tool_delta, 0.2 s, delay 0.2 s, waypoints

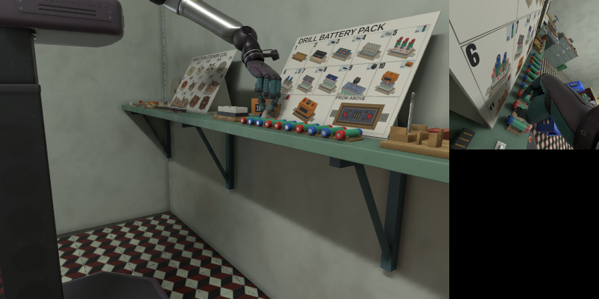R 124 53 915, -5 100 -8, 52 -4 -86, 13, tips 15 27 124, 15 66 125, 6 44 74, -10 40 66, -21 39 59. Base. Camera 907, 0 19 98, 100 0 0

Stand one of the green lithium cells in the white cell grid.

R501500535500500499501t500500500i500500500m500500498r500499500l500500499 B500500500
